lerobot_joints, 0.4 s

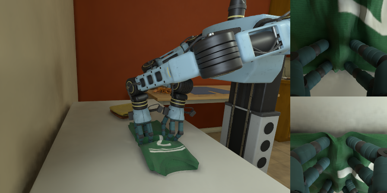R joints 60 18 -99 114 47 -88 12, 313 6 19, 16 -1 -99, 3 100 0, 22, tips 18 -20 130, 19 18 130, -19 22 131, -19 -22 131. L joints 76 10 -105 77 89 -74 -25, 423 1 18, -15 1 -99, 4 100 0, 29, tips 18 23 131, 19 -22 131, -19 -17 129, -19 17 129. Torso joints 706. Base. Camera 611 589 325, -29 -93 -21, -96 29 4
{"right_j1.pos": 59.8, "right_j2.pos": 18.1, "right_j3.pos": -99.0, "right_j4.pos": 113.5, "right_j5.pos": 47.0, "right_j6.pos": -87.6, "right_j7.pos": 11.6, "right_grip.pos": 20, "right_thumb_x.pos": 18.1, "right_thumb_y.pos": -20.0, "right_thumb_z.pos": 129.8, "right_index_x.pos": 18.6, "right_index_y.pos": 18.0, "right_index_z.pos": 129.5, "right_middle_x.pos": -18.6, "right_middle_y.pos": 22.0, "right_middle_z.pos": 131.1, "right_ring_x.pos": -18.6, "right_ring_y.pos": -22.3, "right_ring_z.pos": 130.8, "left_j1.pos": 76.4, "left_j2.pos": 10.3, "left_j3.pos": -105.1, "left_j4.pos": 77.2, "left_j5.pos": 88.7, "left_j6.pos": -73.8, "left_j7.pos": -24.6, "left_grip.pos": 26, "left_thumb_x.pos": 18.5, "left_thumb_y.pos": 22.9, "left_thumb_z.pos": 131.1, "left_index_x.pos": 18.6, "left_index_y.pos": -21.9, "left_index_z.pos": 130.9, "left_middle_x.pos": -18.6, "left_middle_y.pos": -17.0, "left_middle_z.pos": 129.4, "left_ring_x.pos": -18.6, "left_ring_y.pos": 16.6, "left_ring_z.pos": 129.0, "t1.pos": 705.7, "forward.pos": 0.0, "left.pos": 0.0, "turn_left.pos": 0.0}

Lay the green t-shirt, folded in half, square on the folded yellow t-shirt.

{"right_j1.pos": 59.7, "right_j2.pos": 18.2, "right_j3.pos": -99.3, "right_j4.pos": 113.4, "right_j5.pos": 46.6, "right_j6.pos": -87.3, "right_j7.pos": 11.6, "right_grip.pos": 31, "right_thumb_x.pos": 18.7, "right_thumb_y.pos": -22.7, "right_thumb_z.pos": 131.2, "right_index_x.pos": 18.6, "right_index_y.pos": 22.8, "right_index_z.pos": 130.5, "right_middle_x.pos": -18.6, "right_middle_y.pos": 18.7, "right_middle_z.pos": 130.3, "right_ring_x.pos": -18.6, "right_ring_y.pos": -19.6, "right_ring_z.pos": 130.0, "left_j1.pos": 76.1, "left_j2.pos": 10.0, "left_j3.pos": -105.1, "left_j4.pos": 76.4, "left_j5.pos": 88.9, "left_j6.pos": -73.9, "left_j7.pos": -25.2, "left_grip.pos": 25, "left_thumb_x.pos": 18.5, "left_thumb_y.pos": 22.1, "left_thumb_z.pos": 130.5, "left_index_x.pos": 18.6, "left_index_y.pos": -18.3, "left_index_z.pos": 130.1, "left_middle_x.pos": -18.6, "left_middle_y.pos": -22.5, "left_middle_z.pos": 130.9, "left_ring_x.pos": -18.6, "left_ring_y.pos": 22.7, "left_ring_z.pos": 131.1, "t1.pos": 704.8, "forward.pos": -0.2, "left.pos": 0.0, "turn_left.pos": 0.0}
